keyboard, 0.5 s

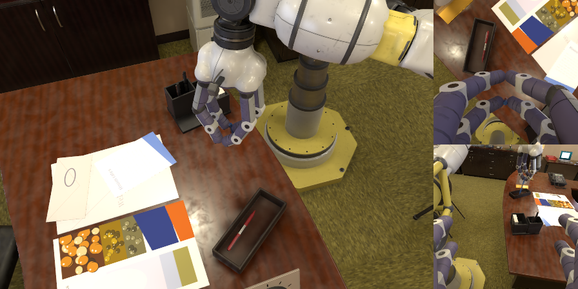R -93 685 1271, 31 41 -86, -92 -9 -38, 202, tips 29 -117 235, 29 116 235, -29 116 235, -29 -116 235. L -12 770 615, -9 98 -20, -92 0 39, 0, tips 29 10 234, 29 -13 234, -29 -16 235, -29 15 235. Camera 1025, -4 80 60, 100 5 0

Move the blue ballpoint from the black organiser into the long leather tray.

L> d39 f37 s91 i5 e8 l2
